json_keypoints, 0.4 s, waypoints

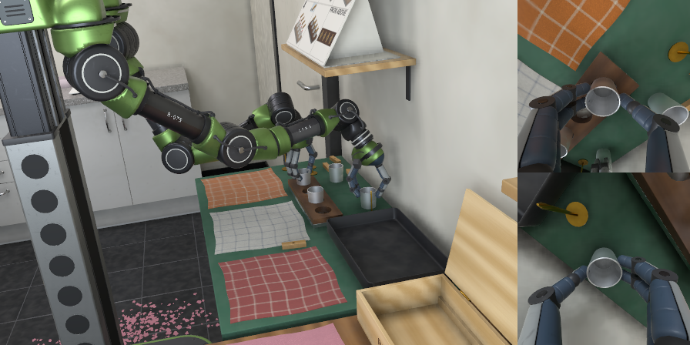R 738 -56 46, -1 1 -100, -79 61 1, 39, tips 0 -29 145, 12 28 147, -12 28 147. L 589 119 64, 0 0 -100, 82 57 0, 39, tips 0 28 145, 12 -27 147, -12 -28 147. Base. Camera 260 -1405 695, 12 92 -37, 98 -16 -10
{"right": {"points": [739.0, -56.4, 165.6, 761.9, -73.9, 45.4, 714.9, -37.6, 45.9], "thumb": [0.0, -29.0, 145.3], "index": [11.5, 27.5, 147.0], "middle": [-11.5, 27.6, 146.9]}, "left": {"points": [589.3, 119.0, 183.7, 613.5, 135.9, 63.7, 565.4, 102.1, 63.7], "thumb": [0.0, 28.4, 144.9], "index": [11.5, -27.1, 146.5], "middle": [-11.5, -27.8, 146.8]}, "base": [0.0, 0.0, 0.000]}

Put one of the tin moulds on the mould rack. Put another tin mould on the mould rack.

{"right": {"points": [739.0, -56.5, 165.7, 755.6, -69.1, 45.5, 721.1, -42.5, 45.8], "thumb": [0.0, -19.7, 143.4], "index": [11.5, 19.7, 145.0], "middle": [-11.5, 20.2, 144.7]}, "left": {"points": [588.9, 119.0, 180.1, 607.4, 131.7, 60.2, 571.0, 106.3, 60.1], "thumb": [0.0, 21.3, 143.3], "index": [11.5, -21.1, 145.3], "middle": [-11.5, -20.6, 145.4]}, "base": [-0.1, -0.1, 0.000]}
